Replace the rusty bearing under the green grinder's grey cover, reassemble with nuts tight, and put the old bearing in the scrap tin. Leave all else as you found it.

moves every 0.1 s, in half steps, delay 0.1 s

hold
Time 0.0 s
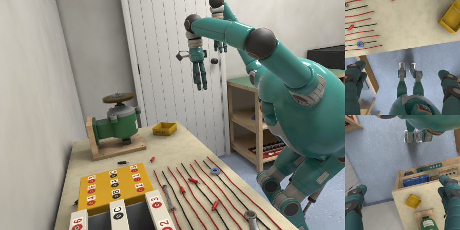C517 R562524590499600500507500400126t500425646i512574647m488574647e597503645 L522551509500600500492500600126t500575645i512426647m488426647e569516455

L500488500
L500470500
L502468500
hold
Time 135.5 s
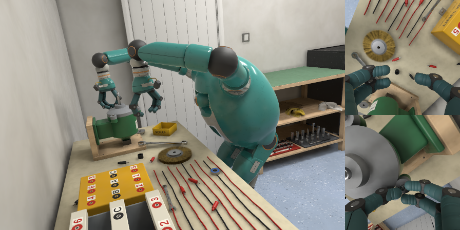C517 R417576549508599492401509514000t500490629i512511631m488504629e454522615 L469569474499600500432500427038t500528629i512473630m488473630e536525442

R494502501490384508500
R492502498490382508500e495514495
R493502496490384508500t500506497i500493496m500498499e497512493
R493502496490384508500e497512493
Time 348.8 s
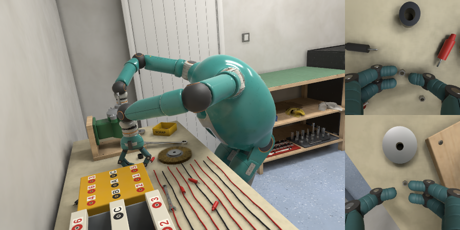C517 R425615574500600500485500401018t500482630i512517630m488517630e448531640 L450624475500600500600500495016t500517629i512484630m488484630e514549439

Lt500496500i500505500m500505500
L500502500i500505500m500505500
Lt500497500
Lt500502500i500500501m500505500
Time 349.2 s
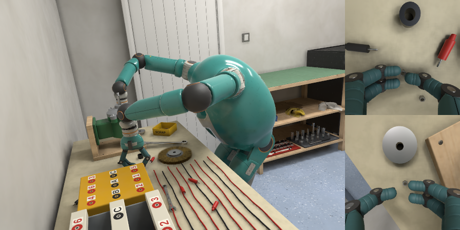C517 R425615574500600500485500401018t500482630i512517630m488517630e448531640 L450624475500600500600500495004t500512629i512490631m488491630e514549439

Lm500505500
Lt500499499i500502499m500500499
Lt500496499i500503499m500500499
L500498500m500500499
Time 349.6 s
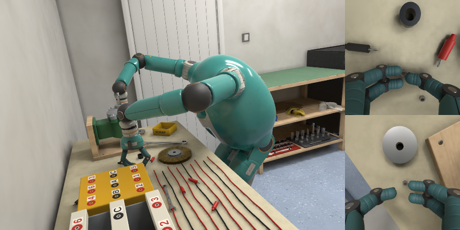C517 R425615574500600500485500401018t500482630i512517630m488517630e448531640 L450624475500600500600500495003t500513629i512490631m488495630e514549439

L500490500i500503499
L500484500i500504498
L500482500t500497498i500505498
L500486500
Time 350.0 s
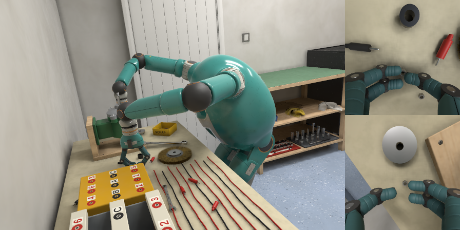C517 R425615574500600500485500401018t500482630i512517630m488517630e448531640 L450622475500600500600500495002t500511630i512490631m488494629e514548439

L500492500
hold
hold
hold
L498470502500482500500
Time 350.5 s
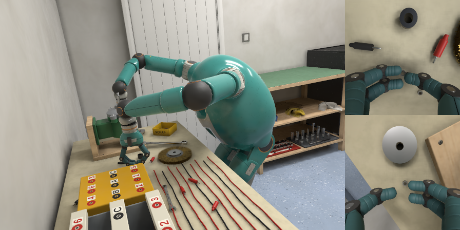C517 R425615574500600500485500401018t500482630i512517630m488517630e448531640 L450620475500600500600500495002t500511630i512490631m488494629e514548439

L496440507500462500500e499472504
L492434517500444500500e492468509
L489446524500432498500e485474513
R500500500 L484454527500426498500e481478514
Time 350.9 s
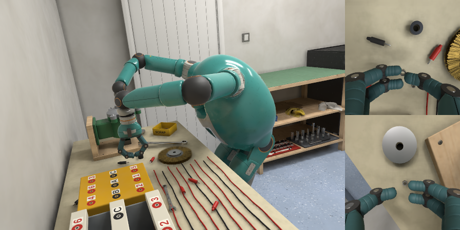C517 R425615574500600500485500401018t500482630i512517630m488517630e448531640 L449610477500600500598500520002t500511630i512490631m488494629e514543440

L481452531500426500500
L485456532500426500500
L483452531500426500500
L484454529500426500500
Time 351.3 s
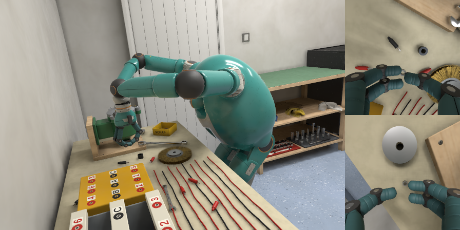C517 R425615574500600500485500401018t500482630i512517630m488517630e448531640 L445599485500600500568500574002t500511630i512490631m488494629e508538445

L483454531500426500500
L483454531500424500500e483470523
L486454530500424500500
L484452529500426500500
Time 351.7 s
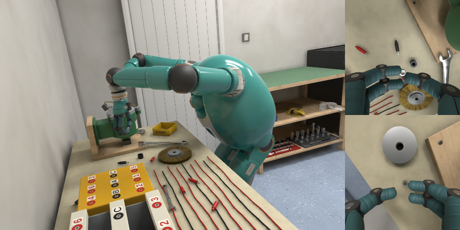C517 R425615574500600500485500401018t500482630i512517630m488517630e448531640 L442590490500600500525500597002t500511630i512490631m488494629e504534449

L483456531500426500500
L483454531500426500500
L485454532500426500500
L483456531500426500500
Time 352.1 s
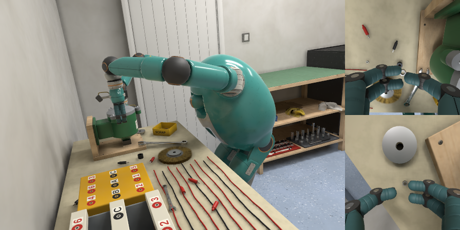C517 R425615574500600500485500401018t500482630i512517630m488517630e448531640 L438578498500600500463500593002t500511630i512490631m488494629e499527456

L483458533500426500500
L480462537500424500500e482472539
L477466540500424500500e481472543
L476472546500426500500e480474547
